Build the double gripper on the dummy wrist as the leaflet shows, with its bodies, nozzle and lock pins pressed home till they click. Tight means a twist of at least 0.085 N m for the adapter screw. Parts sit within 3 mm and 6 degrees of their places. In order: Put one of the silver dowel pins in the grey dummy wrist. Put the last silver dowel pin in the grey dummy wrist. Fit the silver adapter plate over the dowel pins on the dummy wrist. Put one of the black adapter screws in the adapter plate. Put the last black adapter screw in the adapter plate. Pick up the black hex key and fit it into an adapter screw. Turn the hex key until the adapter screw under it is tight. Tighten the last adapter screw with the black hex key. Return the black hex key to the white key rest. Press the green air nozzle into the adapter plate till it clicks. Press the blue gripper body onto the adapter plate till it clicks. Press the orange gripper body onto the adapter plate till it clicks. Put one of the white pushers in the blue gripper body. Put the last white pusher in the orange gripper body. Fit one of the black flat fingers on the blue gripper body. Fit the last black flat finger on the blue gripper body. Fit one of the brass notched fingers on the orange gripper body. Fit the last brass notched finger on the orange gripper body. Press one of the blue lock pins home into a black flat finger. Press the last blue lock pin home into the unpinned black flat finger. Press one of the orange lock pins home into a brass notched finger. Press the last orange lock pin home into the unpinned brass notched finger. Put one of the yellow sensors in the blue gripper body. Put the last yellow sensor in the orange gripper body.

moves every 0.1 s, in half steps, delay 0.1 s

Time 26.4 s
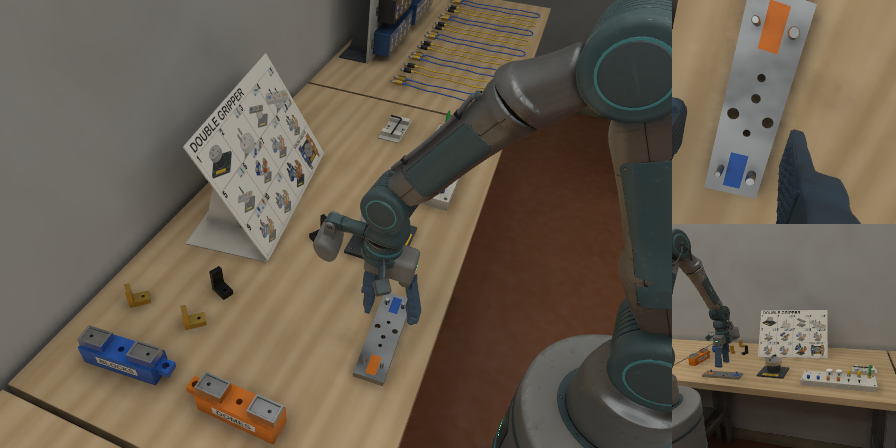C543 R521694404496600501406496534067e577556374

R497512490
R494528483
R495538485
R501538494
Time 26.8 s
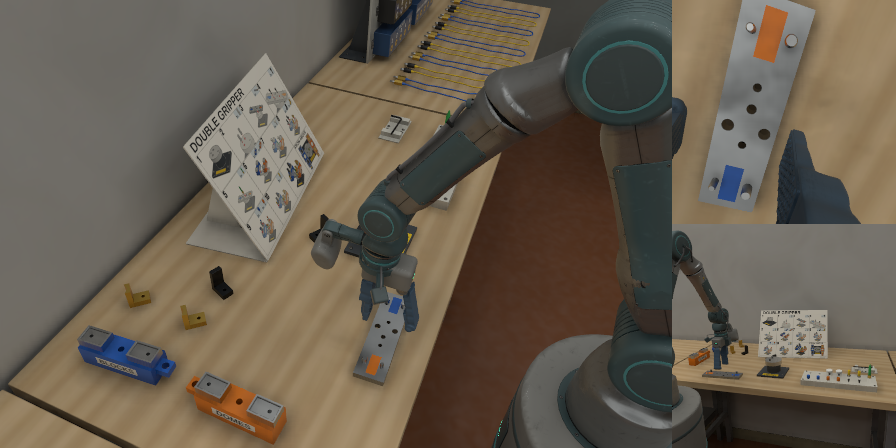C543 R520698402497600502406496534067e574557374

R504536498
R502532500
R502526500
R502520498
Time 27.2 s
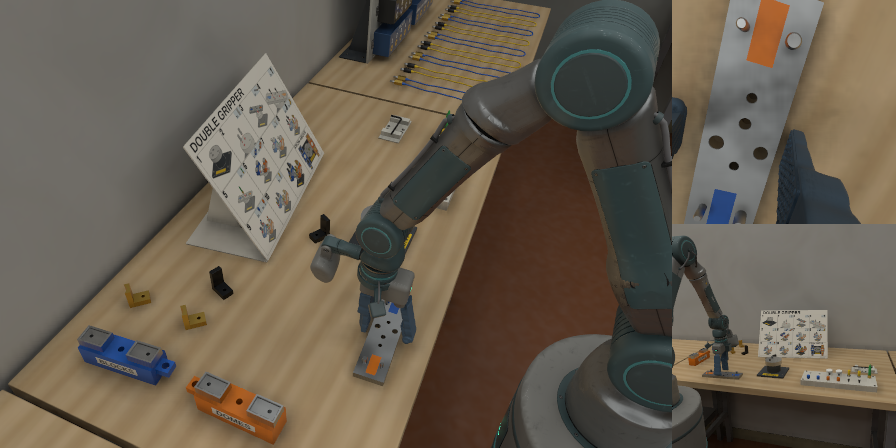C543 R520705402497600501406496534067e569561377

R504514498
R506508497
R506504499
R504502498
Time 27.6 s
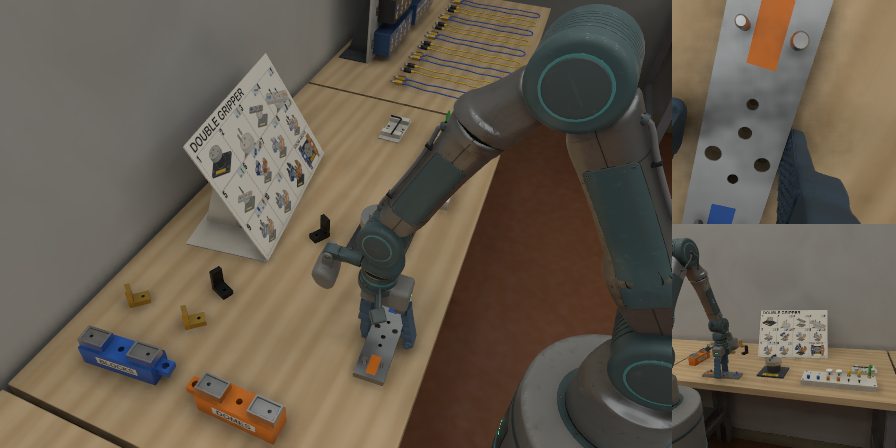C543 R520709402497600501406496534067e566562378

hold
hold
hold
R502498500498500500460
R502498500498500500460
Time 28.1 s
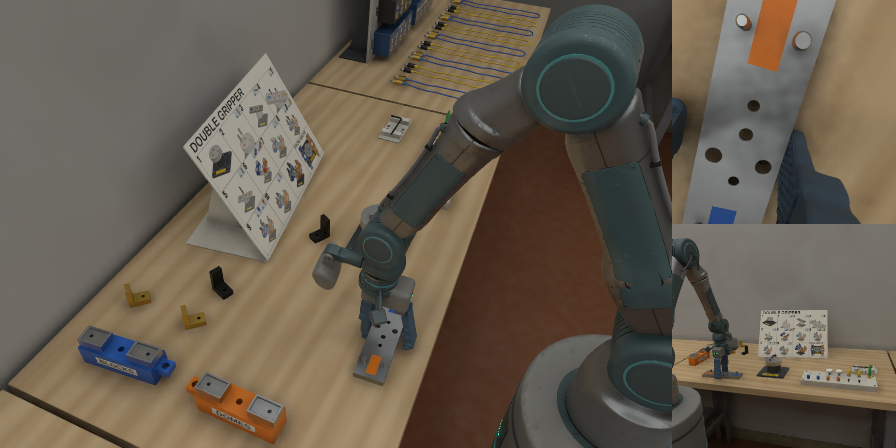C543 R520709402496600501406496534067e566563379

R502498500500500500460
R502498498500500500460
R502498498500500500490
R502498500500500500490
R502498500500500500490
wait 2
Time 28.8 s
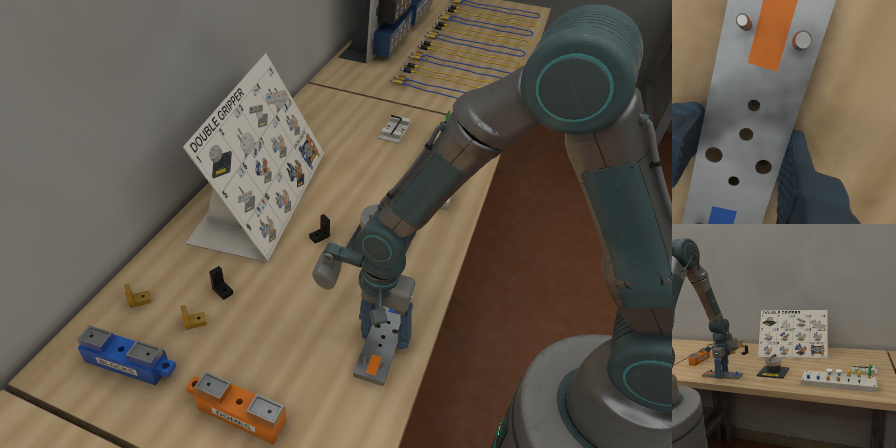C543 R520709402497600501406497534056e566563379

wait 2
R500486498
R502472500502498500500
R503448506502488500500
R506430517500474498500
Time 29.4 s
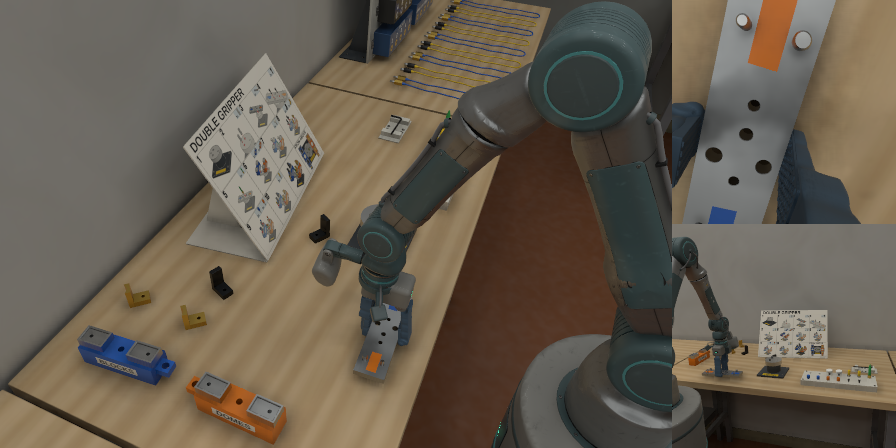C543 R520706402497600501405496532056e568561378

R509424533500454498500
R512432543500438498500
R513442550500430496500
R513452550502428496500
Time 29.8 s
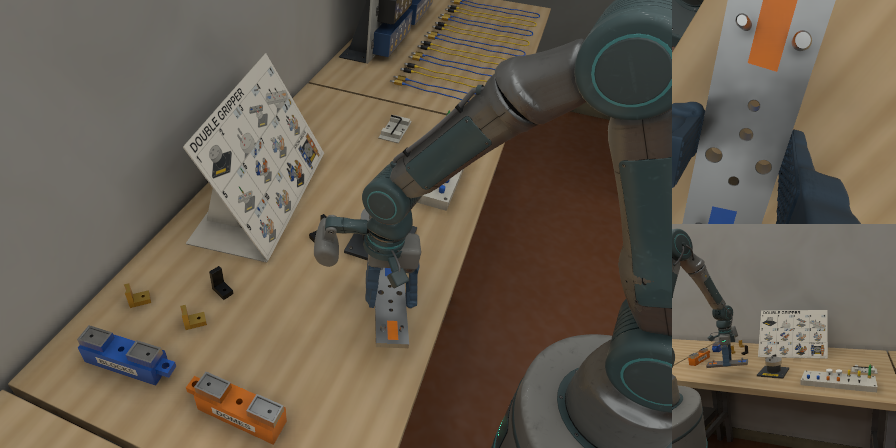C543 R522690410497600500401497490056e579556376

R513458550502428496500
R513462550502428498500
R513466550500426498500
R513470550500426496500
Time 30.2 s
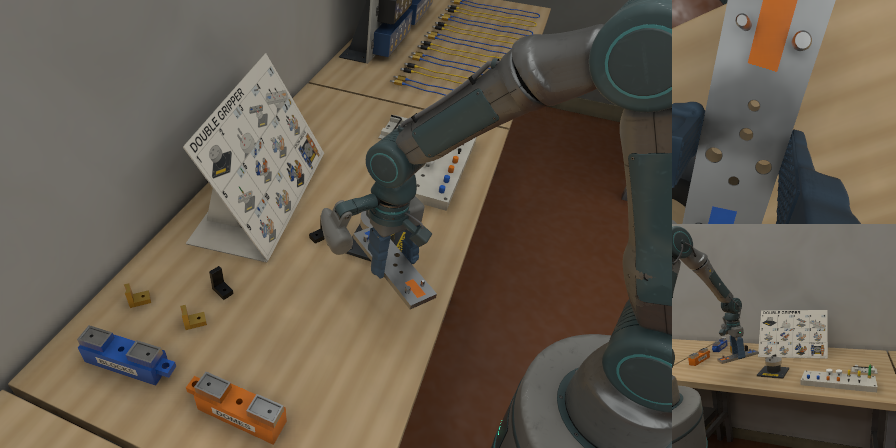C543 R524684420498600500416498446056e582555377

R513474550500428496500
R513474550500428496500
R513476548500426498500
R513478548502426498500
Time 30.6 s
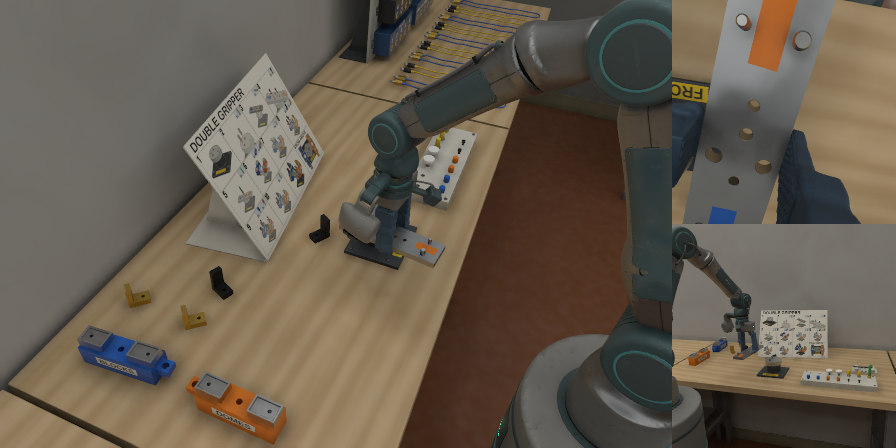C543 R527678431500600498462498407056e583556382

R513482548500428498500
R513484550500428498500
R513486550500428498500
R513488548500428498500
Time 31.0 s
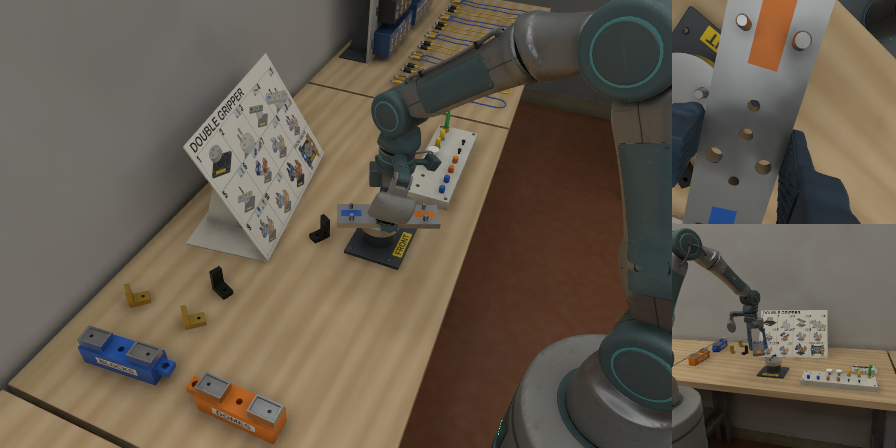C543 R529676441502600498508498400056e583557385

R513490548500428498500
R513494548498426498500
R513498548498426500500
R513506548498428500500
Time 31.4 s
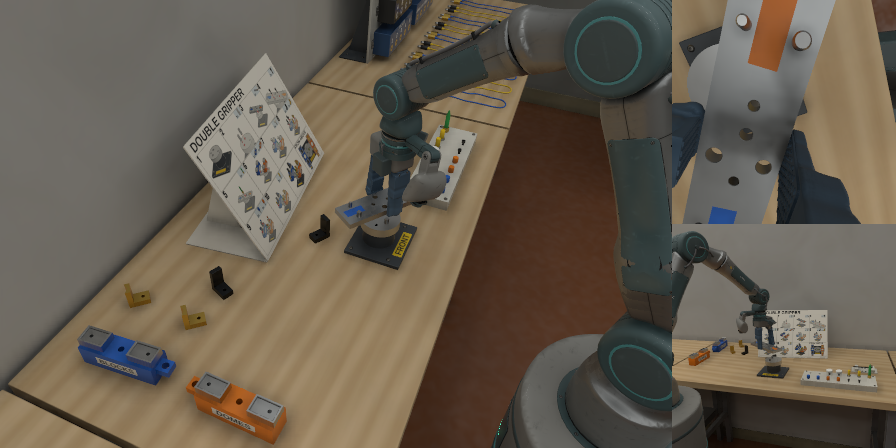C543 R532675451504600497558495419056e582559391

R511516547500430500500
R512530545500434500500
R509540529500454500500
R505542513500476500500
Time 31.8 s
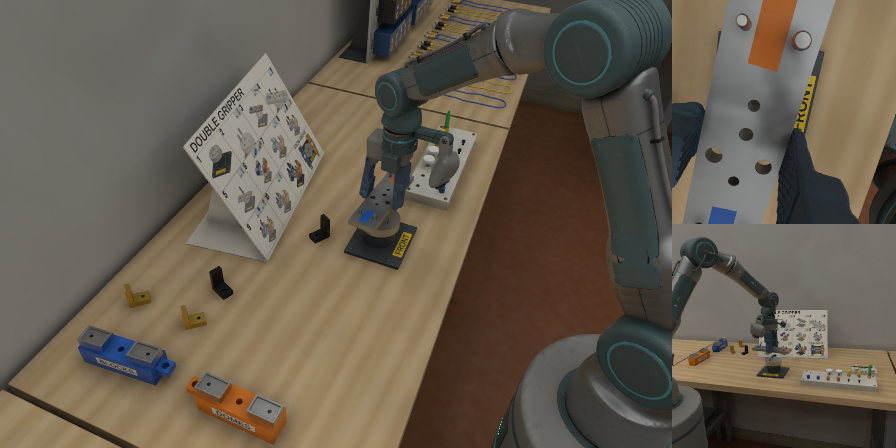C543 R534680461505600497590494456056e580564398

R502526500
R500506498
hold
hold
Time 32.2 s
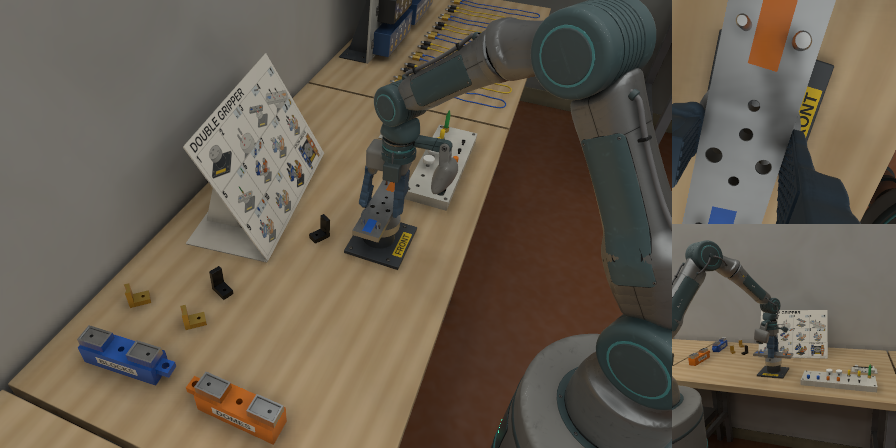C543 R534686462505600497592494462056e578567402

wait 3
R498496496
R498494496502500502500
R500494496
hold
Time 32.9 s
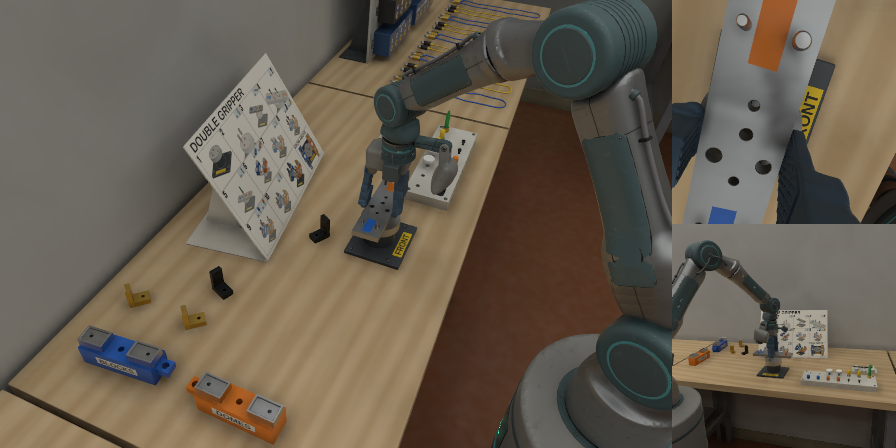C543 R534686462505600497592495461056e578566401

hold
R500504498
R500512498
R500512498
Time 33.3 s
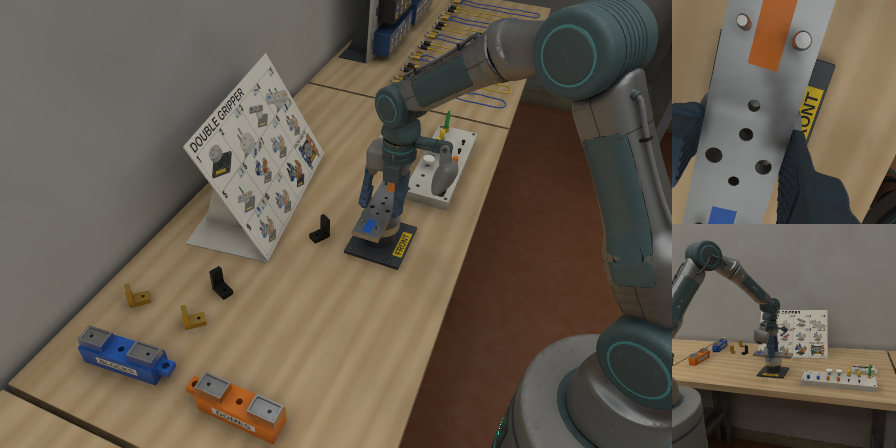C543 R534687462504600497592495461056e578566401

R500506498
R502502498
R502502496
R500500498
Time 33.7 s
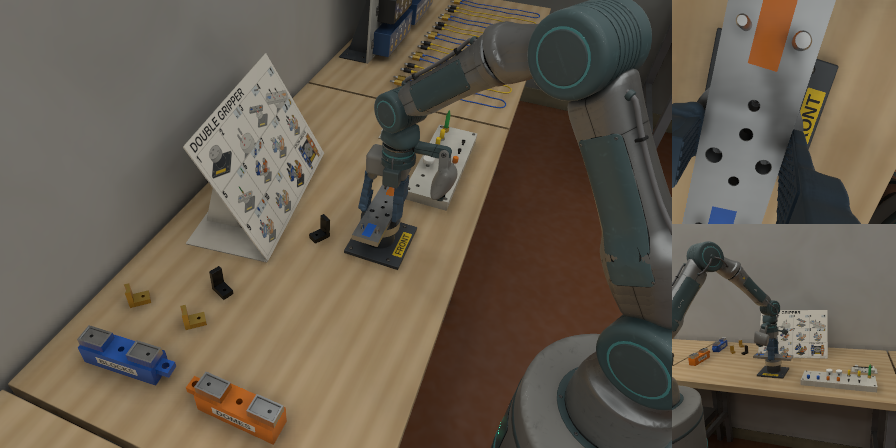C543 R534689462505600497592495461056e577567403

hold
hold
hold
R500498496
R500504496
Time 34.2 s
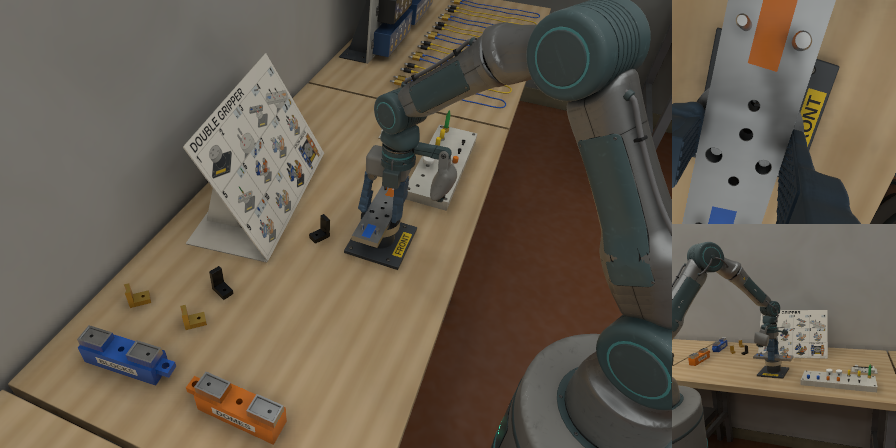C543 R534689462504600497592495461056e577568403

R500506498
R500504498
R502500498
hold
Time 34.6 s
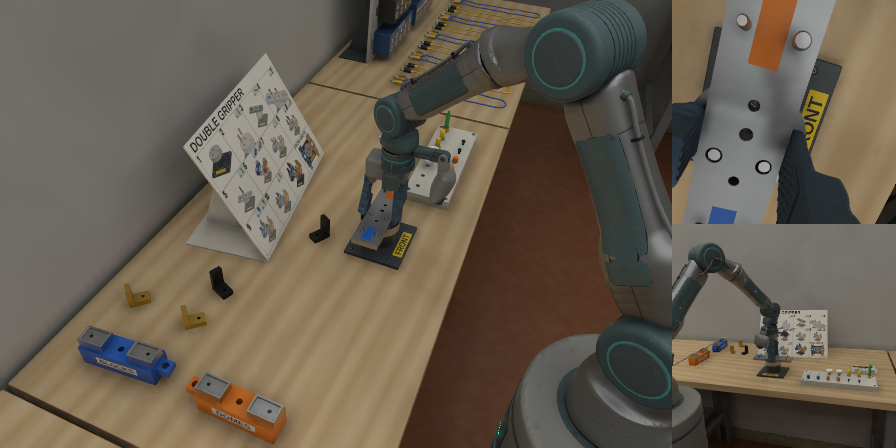C543 R534691462504600498592495461056e577568403

hold
hold
R500500496500500500510
R500500496500500500507
hold
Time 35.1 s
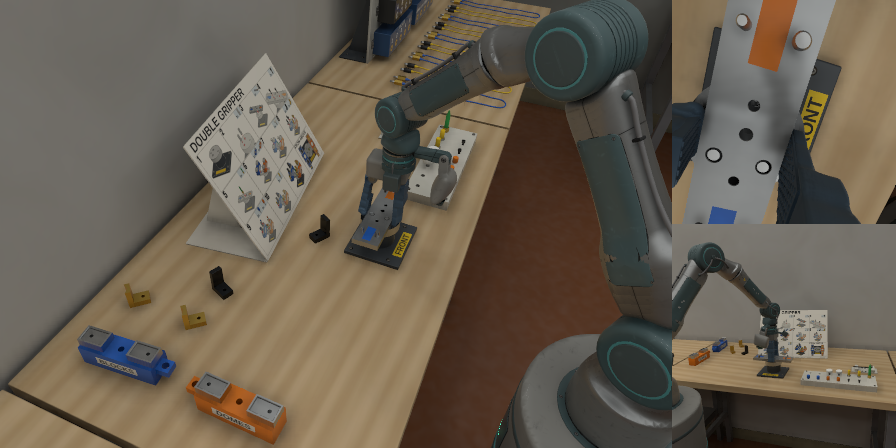C543 R534691462504600498592496461056e577568403

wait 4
R502498496
hold
R504498496
hold
hold
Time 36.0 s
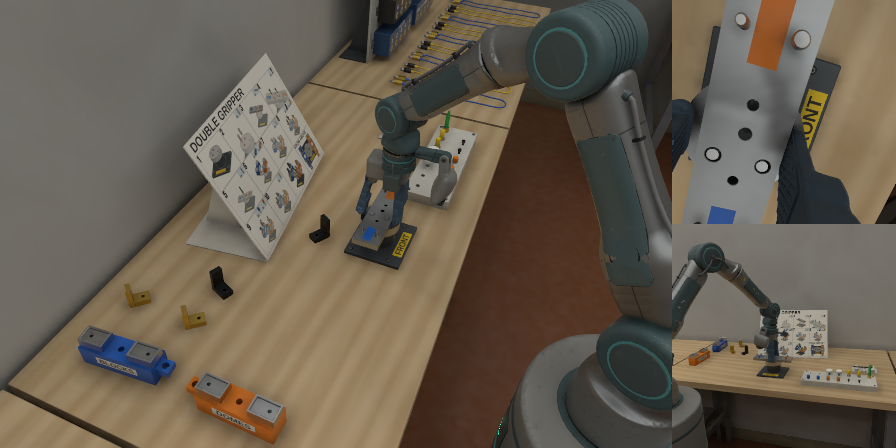C543 R535691462504600498592495461063e577568403

hold
R500488498
R500476498
R500466496
